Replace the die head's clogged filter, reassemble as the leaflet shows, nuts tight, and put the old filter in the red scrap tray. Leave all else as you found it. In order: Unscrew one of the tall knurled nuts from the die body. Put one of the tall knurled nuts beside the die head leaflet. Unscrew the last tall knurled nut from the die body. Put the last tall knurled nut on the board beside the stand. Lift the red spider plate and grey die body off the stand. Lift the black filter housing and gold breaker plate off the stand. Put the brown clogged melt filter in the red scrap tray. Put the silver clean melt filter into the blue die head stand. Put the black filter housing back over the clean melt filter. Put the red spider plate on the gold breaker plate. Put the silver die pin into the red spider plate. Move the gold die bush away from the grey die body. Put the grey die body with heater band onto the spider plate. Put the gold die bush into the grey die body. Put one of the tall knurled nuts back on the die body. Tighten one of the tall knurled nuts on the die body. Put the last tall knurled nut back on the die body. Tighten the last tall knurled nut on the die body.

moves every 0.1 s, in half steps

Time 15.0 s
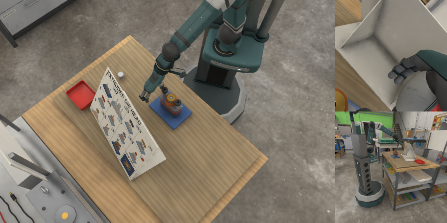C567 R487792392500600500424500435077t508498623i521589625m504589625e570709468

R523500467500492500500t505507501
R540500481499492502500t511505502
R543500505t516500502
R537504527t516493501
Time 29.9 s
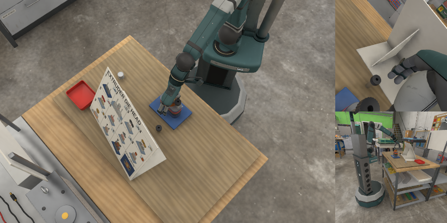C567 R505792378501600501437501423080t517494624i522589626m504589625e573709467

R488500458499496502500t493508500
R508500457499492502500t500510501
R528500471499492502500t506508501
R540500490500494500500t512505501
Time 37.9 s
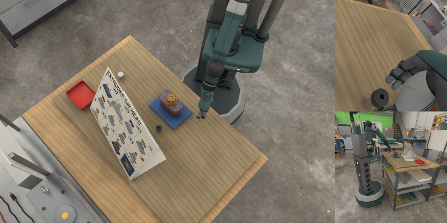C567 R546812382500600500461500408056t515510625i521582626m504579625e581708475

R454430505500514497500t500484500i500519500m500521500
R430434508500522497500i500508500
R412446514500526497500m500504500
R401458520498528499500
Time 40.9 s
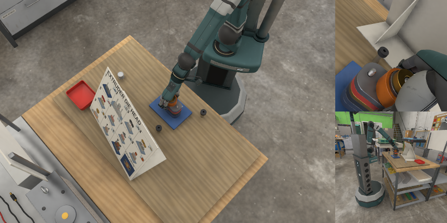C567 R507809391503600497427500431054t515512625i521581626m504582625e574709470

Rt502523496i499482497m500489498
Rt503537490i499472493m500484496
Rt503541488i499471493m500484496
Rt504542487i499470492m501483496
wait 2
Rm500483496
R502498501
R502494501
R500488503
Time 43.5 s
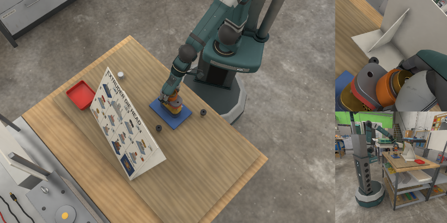C567 R507795392503600497427500431049t515514625i520578625m504579626e579708475

hold
R502490501
hold
hold
R493480508500502500500
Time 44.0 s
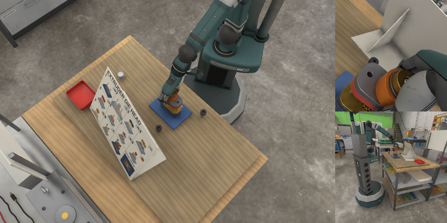C567 R507795392503600497427500431049t515514625i520578625m504579626e579708475

R481470516500506500500
R461468530499512502500
R444476547500518500500
R431490562500522500500t503543486m501484495
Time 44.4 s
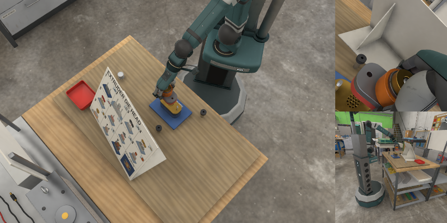C567 R500792397503600496422500438049t516514625i520578625m504578626e579708476

R425504572500526500500
R426522576500526500500
R432536576500524500500
R442552574502522501500
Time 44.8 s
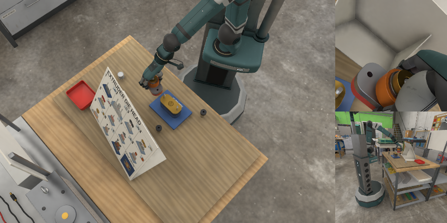C567 R485797411503600495412500453049t515514625i521578625m504579626e575708474

R451566569502518501500
R463578555500514503500
R473584540500510503500
R486574525500506500500
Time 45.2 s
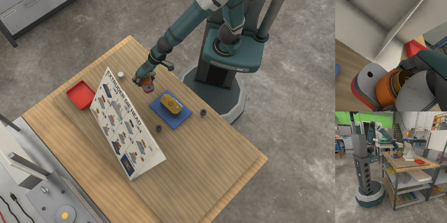C567 R477815422502600495407500462049t515514625i521578625m504579626e565710470

R495558515
R499536507
R500518503
R500506503
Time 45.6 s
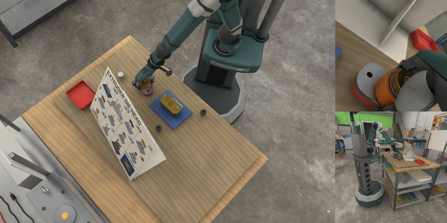C567 R476826424502600495407500464049t515514625i521578625m504579626e558712467

R503502503
R502496501
hold
hold
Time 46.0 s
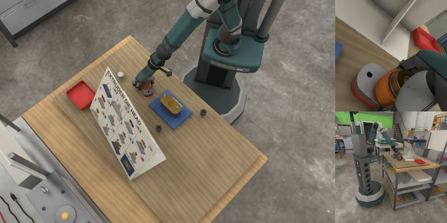C567 R476827424502600496407500464049t515514625i521578625m504579626e557713467

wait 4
R503488500
hold
hold
hold
R502500501t501523496i500485498m500492498
Rt499500500i500499500m500499500
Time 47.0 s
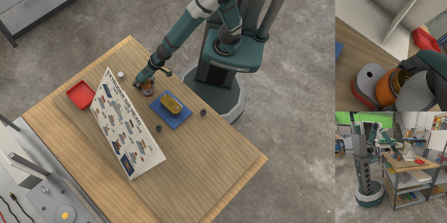C567 R476828424502600495407500464050t515514625i521579625m504579626e557713467

R502498501500500500500t500498500i500502500m500502500
R502498501t500496500i500504500m500504500
Rt500490499i500510500m500510500
R503494500t500483498i500519499m500517499
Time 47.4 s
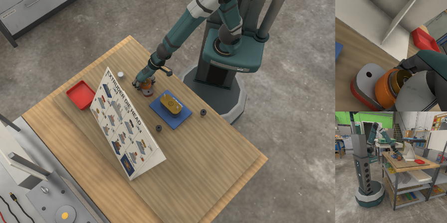C567 R476827424501600495407500464065t515506624i521586626m504586626e557713467

R501480498t500489500i500512500m500511500
R501462498t500496500i500504500m500505500
R508444491500496500500m500499500
R518430476500492500500t500503500
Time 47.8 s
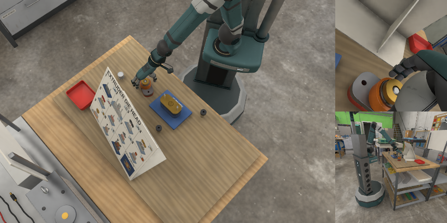C567 R477818422501600495408500462080t515499624i521594626m504594626e562711469

R532428456500488500500
R544436440500482500500
R556446429501478498500
R562456424501478498500
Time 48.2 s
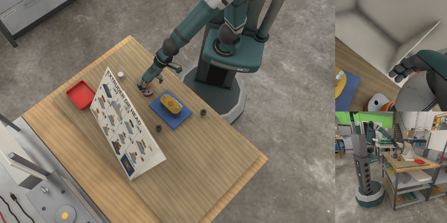C567 R487805410502600496413500450078t515500624i521594626m504593625e572709472

R571466424498476499500
R577476423498476499500
R580488429498476499500
R576502436500476500500
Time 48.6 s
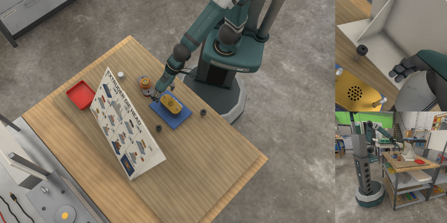C567 R502801396503600496423500436078t515500624i521594626m504593625e577708473

R556518456500484500500
R529528475498492499500
R513522488
hold
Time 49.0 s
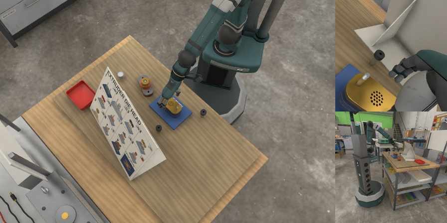C567 R507805392503600496427500431078t515500624i521594626m504593625e576708472

hold
hold
hold
hold
R500520500t500506500i500496500m500495500
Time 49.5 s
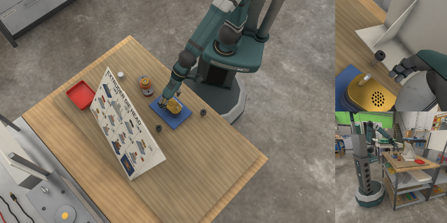C567 R507805391503600496427499431078t515500624i521594626m504593625e576708472

R500542500
R500552500t500506500i500496500m500495500
R499546502t500505500i500496500m500495500
R499528502t500505500i500496500m500495500
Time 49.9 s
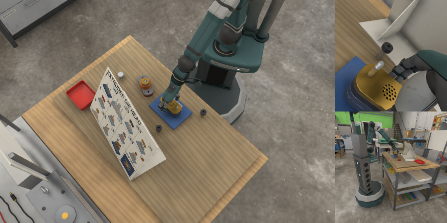C567 R507815392503600496427500432065t515508624i521588626m504587625e572709468

Rt500505500i500496500m500495500
Rt500505500i500496500m500495500
Rt500504500i500496500m500495500
Rt500504500i500496500m500495500
Rt500504500i500496500m500500499
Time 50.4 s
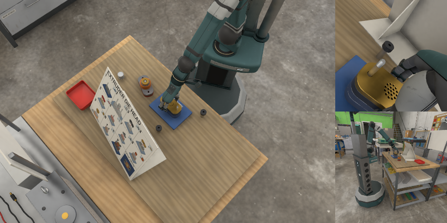C567 R507815392503600496427500432054t515513624i521582626m504581626e572709467

Rt500499500i500495500
Rt500499500i501500500m500499500
Rt501515498i500491499m500493499
Rt502532493i500480496m500488498
Rt504543486i499472493m500484496
Rt504541487
Rt504542486i499471493m501483496
hold
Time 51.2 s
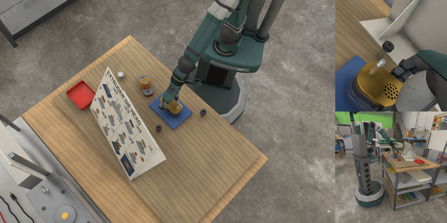C567 R507815392503600496427500432049t515516624i521580625m504580625e572709467

Rt504542486
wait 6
R500490500
R500480500
R498466499
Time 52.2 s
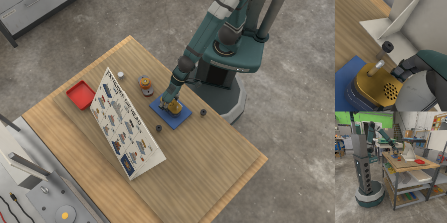C567 R507814392504600497427500432049t515515624i521579625m504580625e572709468

R498452499
R500440500
R500438500
R500440500
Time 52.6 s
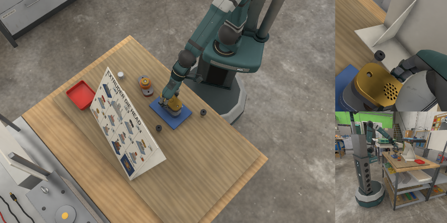C567 R507803392503600496427500432049t515515624i521579625m504580625e576708472

R500446500
R500454500
R500462500
R502478501
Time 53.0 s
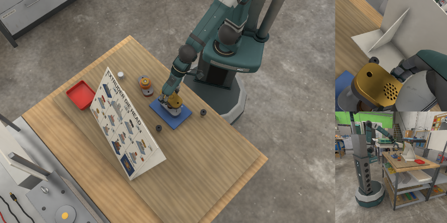C567 R507795391503600496427500432049t515515624i521579625m504580625e579708475

R500488500
hold
hold
R510482488500496500500
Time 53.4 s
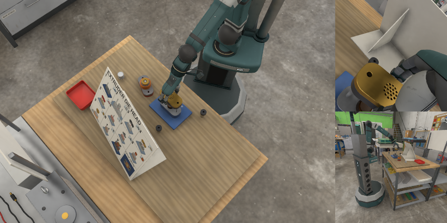C567 R507795391503600496427500431049t515515624i521579625m504580625e579708475

R520470470500490500500
R540474445500484500500
R557488425500478500500
R569506417500476500500
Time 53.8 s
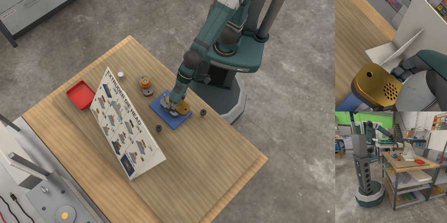C567 R516792379503600497437500422049t515515624i521579625m504580625e578708473

R573520418500476500500
R574538424500476500500
R572552432498478499500
R565570446498482499500
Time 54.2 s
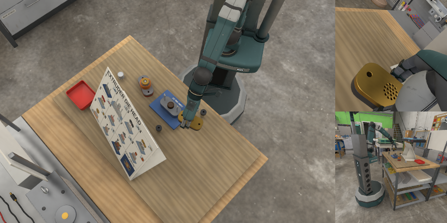C567 R530803364504600498450501413049t515515624i521579625m505580625e575710464

R558582457498486499500
R540590471498490499500
R526588482497494500500
R514566493
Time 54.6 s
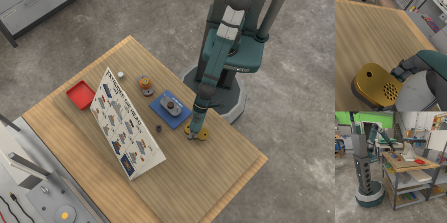C567 R537822358504600498456500410049t515515624i521579625m505580625e571713451

R507540498
R504520501500500500500
R503510503
hold
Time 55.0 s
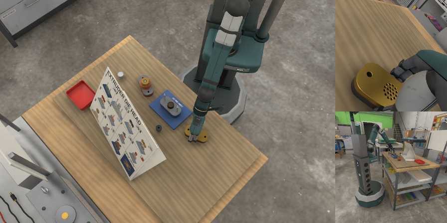C567 R538828358504600498456500410049t515515624i521579625m505580625e569715447

hold
R500494500
R500494500
R500498500t503534491i500479496m500487497
R500500500t501512498i500493499m500496499
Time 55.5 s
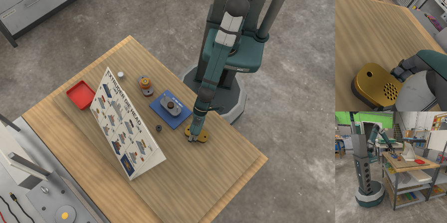C567 R538828358504600498456500410050t515515624i521579625m504580625e569715447

Rt500499500i500501500m500501500
Rt500497500i500503500m500503500
R502498501t500496500i500505500m500505500
Rt500489499i500511500m500512500
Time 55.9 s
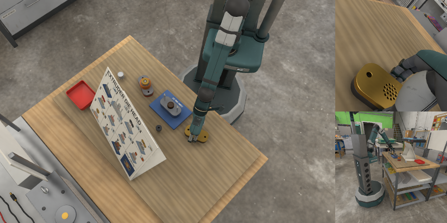C567 R538827358504600498456500410058t515511624i521583625m504584625e569715447

R502496501t500491500i500508500m500508500
R500478500t500496500i500502500m500502500
R496458505t500501500
R480440517500504500500t500503500
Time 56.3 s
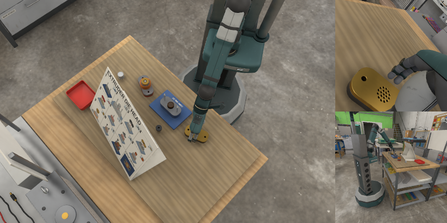C567 R537821359504600498456500410068t515505624i521588625m504588625e570714450

R458434533502510501500
R439440553502514501500
R426454568503518503500
R422468578503520503500
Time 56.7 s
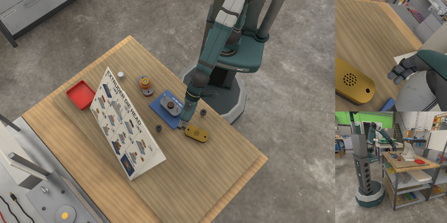C567 R524810370503600498446500416067t515506624i521588625m504588625e573710461

R420478584503520503500
R423486589503522503500
R430494587503520503500
R450508568503514503500
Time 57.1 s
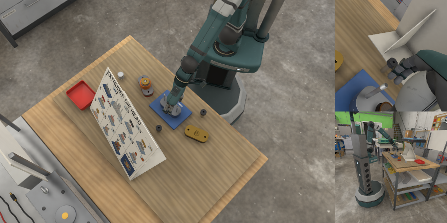C567 R510807388501600499434500425067t515506624i521588625m504588625e574709469

R468518544502508501500
R483516523502504501500
hold
hold
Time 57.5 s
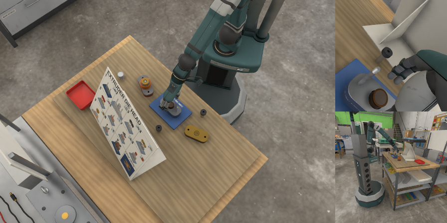C567 R508810391500600500432500426067t515506624i521588625m504588625e574709469

hold
hold
R499500502
hold
R499500502
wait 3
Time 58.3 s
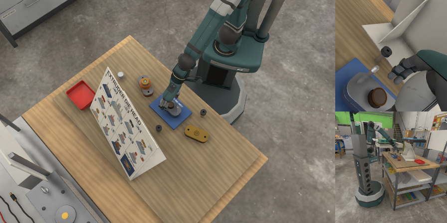C567 R507810392500600500432500426067t515506624i521588625m504588625e574709470

R500512500t500505500i500495500m500495500
R500522500
R500526500t500505500i500495500m500495500
R500524500t500505500i500495500m500495500
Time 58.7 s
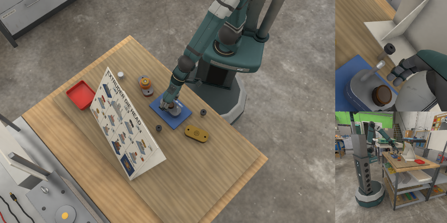C567 R507814392500600500432500426057t515511624i521582625m504583625e572709468

R500514500t500504500i500495500m500495500
Rt500504500i500495500m500495500
R500500500t500504500i500495500m500495500
Rt500504500i500495500m500495500
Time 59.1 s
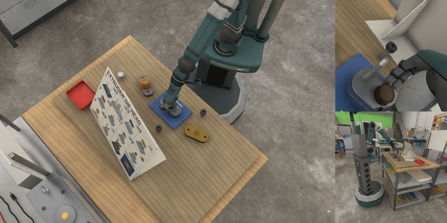C567 R507815392500600500432500426046t515515624i521576626m505577625e572709467

Rt500504500i500495500m500495500
Rt500504500i500495500m499500500
Rt500504500i500499500m500501500
Rt500504500
Rt500504500
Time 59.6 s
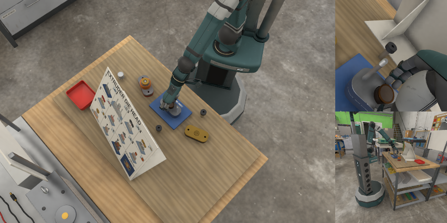C567 R507815392500600500432500426040t515520624i521575626m504577626e572709467

Rt500504500
Rt500504500
Rt500504500i500499500
Rt500504500
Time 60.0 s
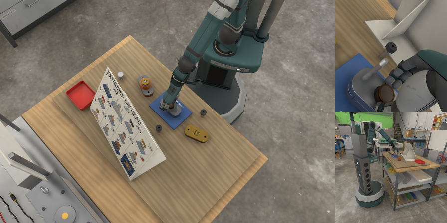C567 R507815392500600500432500426036t516525624i521575626m504577626e572709467

hold
Rt500501500i500497500m500499500
Rt500505499i500494499m500497499
hold
hold
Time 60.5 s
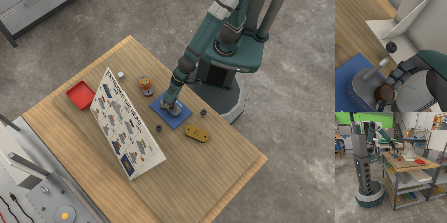C567 R507815392500600500432500426030t516527624i521571625m504574625e572709467

Rt500507498i500496499m500497499
Rt500507498i500496499m500497500
Rt500508498i499495499
Rt501509498i499495499
